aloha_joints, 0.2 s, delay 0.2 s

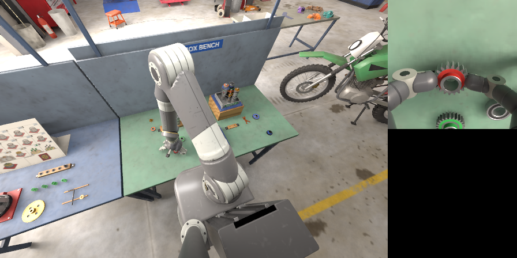R joints -16 42 6 134 -44 7 11, 393 137 19, 0 0 -100, 64 77 0, 32, tips 0 -30 157, 30 112 167, 0 25 159, -30 111 168. Torso joints 917. Base. Head -19 58. Camera 6 135 892, 51 -18 -84, -33 -95 0
[-0.281, 0.734, 0.108, 2.330, -0.763, 0.119, 0.186, 0.21, 0.000, -0.030, 0.157, 0.030, 0.112, 0.167, 0.000, 0.025, 0.159, -0.030, 0.111, 0.168, 0.917, 0.000, 0.000, 0.000, -0.332, 1.005]

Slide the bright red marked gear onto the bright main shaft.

[-0.025, 0.591, 0.234, 2.395, -0.693, 0.240, 0.114, 0.11, 0.000, -0.018, 0.153, 0.030, 0.099, 0.175, 0.000, 0.007, 0.151, -0.030, 0.108, 0.170, 0.917, 0.000, 0.000, 0.000, -0.330, 1.005]
